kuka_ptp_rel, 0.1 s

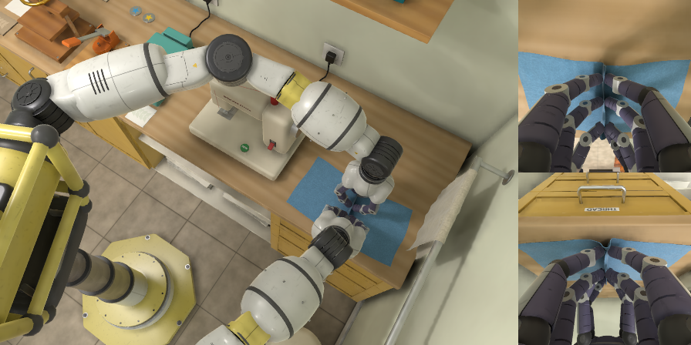R joints 93 -10 -113 47 -63 46 73, 884 268 840, 21 46 -86, -91 40 -1, 6, tips 29 -12 236, 29 19 235, -29 13 234, -29 -13 234. L joints 99 24 -121 54 -67 73 2, 928 372 825, 1 0 -100, 92 -39 1, 0, tips 29 10 236, 29 -16 235, -29 -15 235, -29 12 235. Torso joints 607. Camera 694 -113 2112, -8 38 -92, 99 16 -2

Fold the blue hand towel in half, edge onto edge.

R: GRIP(0.0)
R: SET_thumb({thumb_x 0.0, thumb_y -4.6, thumb_z 0.3})
R: SET_index({index_x 0.0, index_y 3.9, index_z -0.4})
R: SET_middle({middle_x 0.0, middle_y -1.2, middle_z 0.0})
R: SET_ring({ring_x 0.0, ring_y 1.2, ring_z 0.0})
L: SET_index({index_x 0.0, index_y -4.2, index_z -0.7})
L: SET_ring({ring_x 0.0, ring_y -1.2, ring_z 0.0})
